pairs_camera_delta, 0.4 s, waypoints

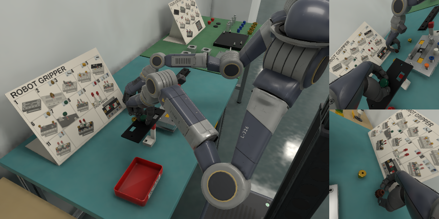R -137 -19 1112, -4 80 60, -96 14 -25, 24, tips 14 27 124, 24 67 126, 6 66 125, -10 41 64, -22 40 57. L -72 33 851, 0 79 62, 65 47 -60, 17, tips 15 -30 124, 24 -62 125, 5 -62 126, -10 -43 56, -22 -42 51. Base. Camera 701, 1 -79 -62

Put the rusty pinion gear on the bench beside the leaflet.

R: position x=+0 y=-6 z=-5 rotation rx=+0.5 ry=-0.1 rz=+0.1 grip=-3 thumb thumb_x=+1 thumb_y=+3 thumb_z=+0 index index_x=+0 index_y=-3 index_z=+0 middle middle_x=+0 middle_y=-1 middle_z=+0 ring ring_x=+0 ring_y=-1 ring_z=+2 little little_x=+1 little_y=-1 little_z=+3 | L: position x=+0 y=+0 z=+0 rotation rx=-0.3 ry=+0.1 rz=+0.3 grip=-14 thumb thumb_x=+2 thumb_y=-19 thumb_z=-6 index index_x=-2 index_y=+9 index_z=-3 middle middle_x=+0 middle_y=+11 middle_z=-5 ring ring_x=+0 ring_y=+0 ring_z=+0 little little_x=+0 little_y=+0 little_z=+0 | base forward=+0 left=+1 turn_left=+0.0
